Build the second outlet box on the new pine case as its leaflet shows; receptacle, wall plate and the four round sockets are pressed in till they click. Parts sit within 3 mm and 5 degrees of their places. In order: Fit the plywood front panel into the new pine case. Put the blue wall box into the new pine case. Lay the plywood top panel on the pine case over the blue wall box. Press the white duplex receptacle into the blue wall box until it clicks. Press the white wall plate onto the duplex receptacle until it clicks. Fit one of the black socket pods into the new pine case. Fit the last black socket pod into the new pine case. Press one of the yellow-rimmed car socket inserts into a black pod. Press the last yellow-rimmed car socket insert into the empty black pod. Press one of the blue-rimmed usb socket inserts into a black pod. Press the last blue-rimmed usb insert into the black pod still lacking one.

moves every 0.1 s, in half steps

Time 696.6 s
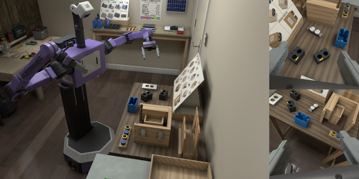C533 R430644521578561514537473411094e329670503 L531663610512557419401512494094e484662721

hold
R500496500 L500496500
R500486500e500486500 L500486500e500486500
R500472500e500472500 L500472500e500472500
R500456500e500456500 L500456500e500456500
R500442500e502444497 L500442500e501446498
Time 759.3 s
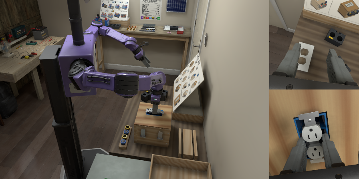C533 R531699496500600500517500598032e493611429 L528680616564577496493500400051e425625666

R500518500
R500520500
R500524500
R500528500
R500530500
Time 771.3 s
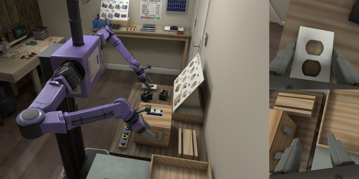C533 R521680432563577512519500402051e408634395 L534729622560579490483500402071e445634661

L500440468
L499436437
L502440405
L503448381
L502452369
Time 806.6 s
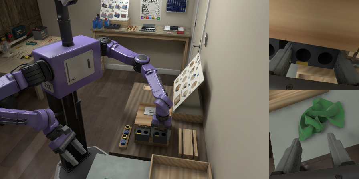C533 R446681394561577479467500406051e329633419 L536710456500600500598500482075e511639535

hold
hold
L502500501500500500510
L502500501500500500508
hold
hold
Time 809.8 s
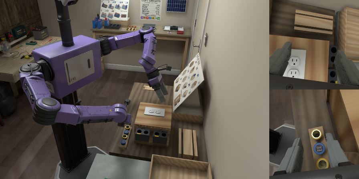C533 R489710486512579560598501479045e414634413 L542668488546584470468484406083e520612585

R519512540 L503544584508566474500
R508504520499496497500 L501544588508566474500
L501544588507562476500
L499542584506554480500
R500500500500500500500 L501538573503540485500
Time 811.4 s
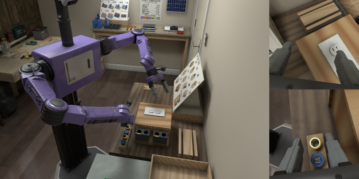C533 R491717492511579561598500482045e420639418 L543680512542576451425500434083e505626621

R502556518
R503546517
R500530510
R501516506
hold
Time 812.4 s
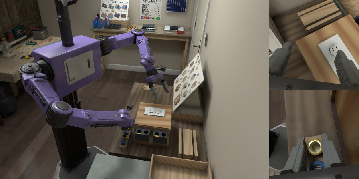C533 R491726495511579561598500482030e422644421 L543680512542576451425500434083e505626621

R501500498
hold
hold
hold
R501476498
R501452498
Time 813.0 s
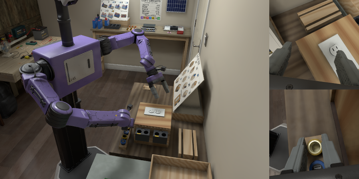C533 R491724494511579561598500482030e422644421 L543680512542576451425500434083e505626621

R503416499
R502392501e492432480
R500372500e487424479
R498360499e486420481 Le501500498
R501354496502498501500e481424482
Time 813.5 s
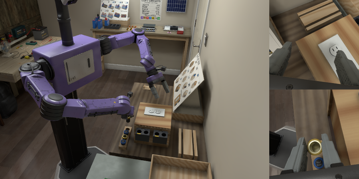C533 R492701494511579560598500482030e420631417 L543681512542576451425500434083e505625620

R505356489e482426488
R515360474
R527376453502500501500
R542410424
R556450400503500499500
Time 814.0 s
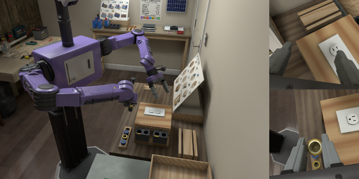C533 R497677485511579561598500482030e417619415 L543680512542576451425500434083e505627621

R564494384
R564526384
R553558403
R540578430500500500500
R522580460
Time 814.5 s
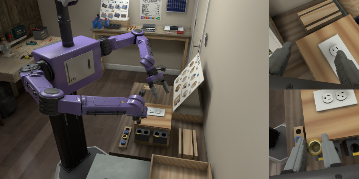C533 R508684466511577562598500483030e420625417 L543681512542576451425500434083e505627621

R511572481
R503548492
hold
hold
hold
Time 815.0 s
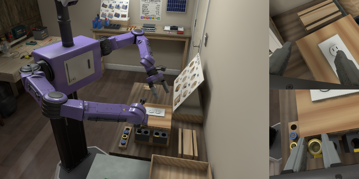C533 R508692464511578562598500482030e422630418 L543680512542576451425500434083e505627621

hold
R498506499494500501500
R499510497492500502500
R499516497490500500500
R498520499
R498524499
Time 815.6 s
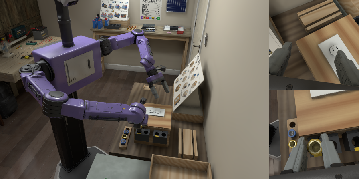C533 R508694464511580559598500482030e422629418 L543680512542576451425500434083e505627621

R498524499
R498518499
hold
R500504500499500502500
hold
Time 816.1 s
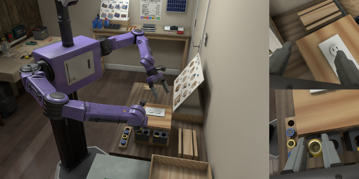C533 R508698464511581558598500482030e422631419 L543680512542576451425500434083e505627621

hold
hold
R498510499
R498522499
R498530499
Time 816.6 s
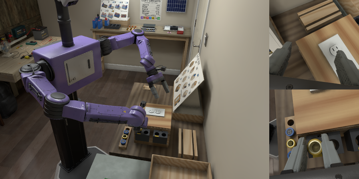C533 R508700464510581558598500482030e423631419 L543680512542576451425500434083e505627621

R500530500
R500526500
R501524503
R501520503
R499524504
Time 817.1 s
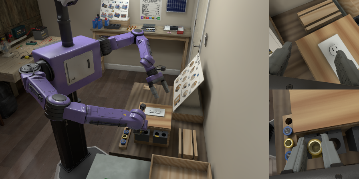C533 R508703464511581558598500482030e423634420 L543680512542576451425500434083e505627621

R501524506
R501522506
R501512503
R500504500
R500498500e500490500
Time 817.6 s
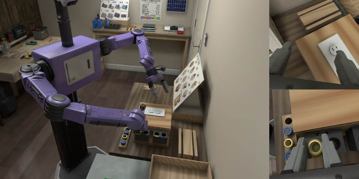C533 R508703464511581558598500482030e423634420 L543680512542576451425500434083e505627621

R500494500e502484501
R500492500e502488501
hold
hold
hold
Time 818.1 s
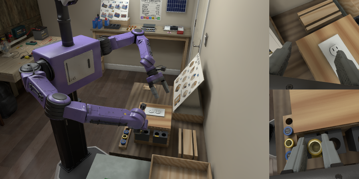C533 R508702464510581558598500482030e424633420 L543680512542576451425500434083e505626621

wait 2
R498504499
R498508499
R498510499
R500506500500500500511
hold
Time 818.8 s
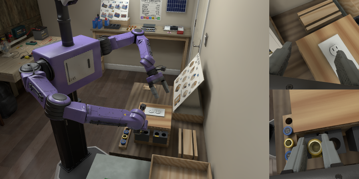C533 R508703464510581558598500482032e423633420 L543680512542576451425500434083e505626621

hold
hold
hold
hold
R500478500 L497478498502504501500
R496456495500506500500 L492454494502506501497
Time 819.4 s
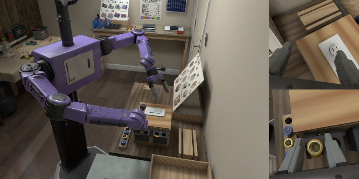C533 R508703464510581558598500482041e423633420 L543680512542577451424500435083e505626621

R484442474500522500500 L475426483503510502500
R467442453501542498500 L453416470505514503496
R451454433501558498500 L425428450507518504500
R442466422504566498500 L402454434507522504494
R438474420504570498500 L391482426508524506500
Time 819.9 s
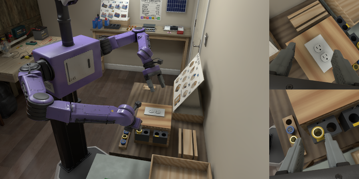C533 R502693455527581553590500456041e408626409 L533666505536579450418500442070e508621617

R442478422504572498503 L385504424508526506494
R444480426503574499500 L385512424508526506500
R446482427503574499505 L382518425508526506494
R446482427504574498500 L383526426508526506500
R445482424504572498500 L385536427508526506493e535482391
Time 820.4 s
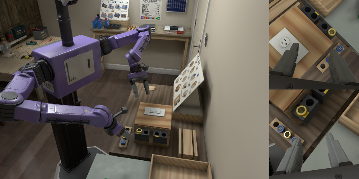C533 R490689439551579534556499417046e384620403 L510668490524583450409500458058e516613598

R443482423502572497500e406472499 L392552432507526504500
R443482423501572498500 L403570437507526504494
R442482425501574498500 L418592447503524502500
R442482422501574498504 L436608459497520501500
R436480416499574497500 L457620471489512498500
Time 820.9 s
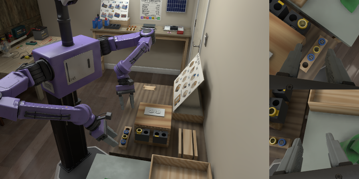C533 R478685423562578506509500400050e366617403 L491683478514586450404500474045e521614577

R432480411499574497500 L472626481483506496500
R430480411499570497500 L485620490483502496500
R432482415499562497500 L493610496483502496500
R440484428498546499500 L498590499
R451488440499530502500 L502572501491500499500
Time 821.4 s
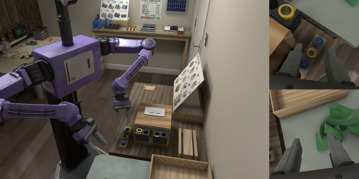C533 R465681407561576477465501407050e350622407 L487706475514580442403500476045e523629571

R468494461499518502500 L502544501
R483498479 L502524501
hold
hold
hold
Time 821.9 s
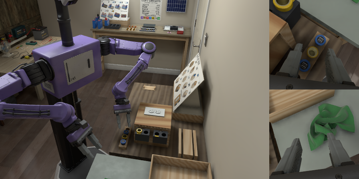C533 R460681402558576472457500410050e346623408 L487712475514579440403500476045e522633571

hold
L502522494
L502544487501500498500
L502562482
L501564481
L502556482
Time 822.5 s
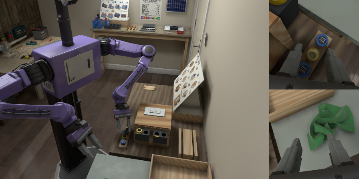C533 R460681402558576472457500410050e346623408 L487720472515579441403500476045e522638567

L503546485
L501530491
L501516496
hold
hold
